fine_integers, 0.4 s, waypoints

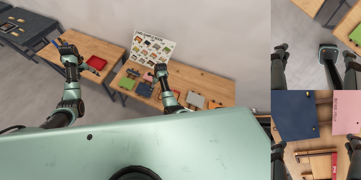R 500 -224 933, 0 0 -100, 80 -60 0, 126, tips 0 -80 142, 12 79 143, -12 79 143. L 565 308 1071, 0 0 -100, 0 -100 0, 126, tips 0 75 145, 12 -74 147, -12 -74 147. Base. Camera 117 -4 1660, 43 -5 -90, -12 -99 0
49956,-22424,93261,28090,14017,-43,12610,0,-8034,14208,1152,7912,14340,-1151,7912,14340,56544,30842,107082,31378,0,-29,12610,0,7515,14544,1152,-7407,14654,-1151,-7407,14654,0,0,0

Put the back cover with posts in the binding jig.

49930,-22458,93268,28106,14023,-10,12610,0,-8014,14184,1151,7920,14333,-1152,7920,14333,56519,30761,107122,31395,-3,-26,12610,0,7516,14544,1151,-7410,14652,-1152,-7410,14652,-2468,4095,973
